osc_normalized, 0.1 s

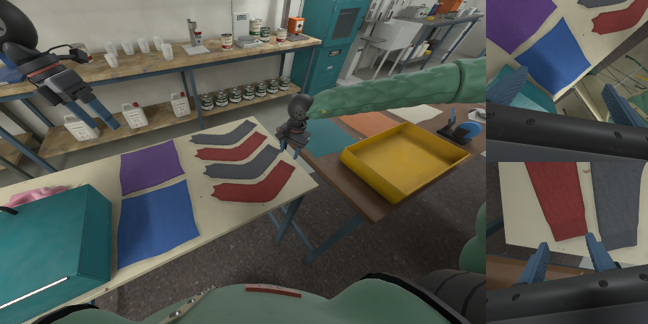R 621 -242 111, 0 0 -100, 70 72 0, 53. L 528 324 358, -6 -29 -96, -49 -83 28, 110. Base. Head -5 48. Camera 134 -6 618, 66 -6 -75, -9 -100 0

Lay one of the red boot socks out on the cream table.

[0.000, 0.000, 0.000, 0.000, 0.000, 0.000, 0.03, 0.001, -0.061, 0.000, 0.025, -0.012, -0.042, -1.00, 0.000, 0.000, 0.000, 0.000, 0.000]
